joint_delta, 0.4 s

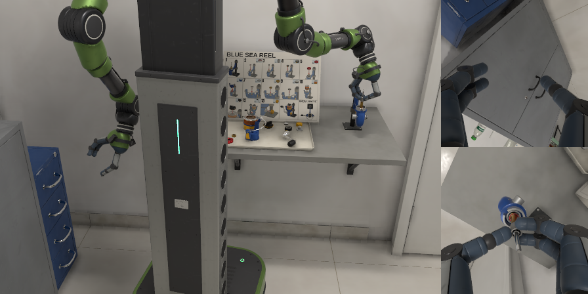R joints 37 10 77 -36 -87 -91, 400 -536 925, 3 6 -100, 58 81 7, 4, tips 0 -12 129, 12 9 130, -12 9 130. L joints -16 -46 81 5 -67 85, -82 340 784, -23 66 -71, -54 -70 -47, 72, tips 0 45 145, 12 -44 146, -12 -44 146. Torso joints 824. Base. Camera -1352 -450 1567, 86 23 -45, 26 -97 0

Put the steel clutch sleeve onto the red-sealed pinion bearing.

R500506461499527519496t500502499i500498499m500498499 L501500500500500500501t500500500i500500500m500500500
